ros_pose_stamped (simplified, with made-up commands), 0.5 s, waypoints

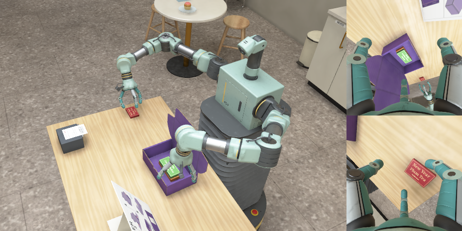R 431 -447 882, 4 51 -86, -7 -86 -51, 100, tips 0 -58 147, 50 29 147, -50 29 146. L 532 177 1032, 0 -21 -98, 100 -4 0, 142, tips 0 82 146, 71 -41 147, -71 -41 146. Base. Camera 1046 907 2127, -41 -62 -67, -85 52 4
right_pose: {position: {x: 0.4310, y: -0.4467, z: 0.8817}, orientation: {x: -0.964, y: 0.042, z: -0.011, w: 0.264}}
right_gripper: {position: 0.0999}
right_thumb: {thumb_x: 0.0000, thumb_y: -0.0579, thumb_z: 0.1466}
right_index: {index_x: 0.0501, index_y: 0.0290, index_z: 0.1466}
right_middle: {middle_x: -0.0505, middle_y: 0.0287, middle_z: 0.1465}
left_pose: {position: {x: 0.5319, y: 0.1770, z: 1.0325}, orientation: {x: 0.716, y: 0.690, z: -0.075, w: 0.075}}
left_gripper: {position: 0.1421}
left_thumb: {thumb_x: 0.0000, thumb_y: 0.0824, thumb_z: 0.1463}
left_index: {index_x: 0.0708, index_y: -0.0409, index_z: 0.1465}
left_middle: {middle_x: -0.0706, middle_y: -0.0410, middle_z: 0.1465}
base: {forward: 0.0000, left: 0.0000, turn_left: 0.000}

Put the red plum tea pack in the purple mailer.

right_pose: {position: {x: 0.4312, y: -0.4594, z: 0.8287}, orientation: {x: -0.964, y: 0.046, z: -0.014, w: 0.261}}
right_gripper: {position: 0.0604}
right_thumb: {thumb_x: 0.0000, thumb_y: -0.0386, thumb_z: 0.1467}
right_index: {index_x: 0.0315, index_y: 0.0179, index_z: 0.1467}
right_middle: {middle_x: -0.0306, middle_y: 0.0176, middle_z: 0.1465}
left_pose: {position: {x: 0.5319, y: 0.1764, z: 1.0327}, orientation: {x: 0.716, y: 0.690, z: -0.075, w: 0.075}}
left_thumb: {thumb_x: 0.0000, thumb_y: 0.0819, thumb_z: 0.1465}
left_index: {index_x: 0.0707, index_y: -0.0410, index_z: 0.1468}
left_middle: {middle_x: -0.0705, middle_y: -0.0411, middle_z: 0.1468}
base: {forward: 0.0000, left: -0.0001, turn_left: 0.000}
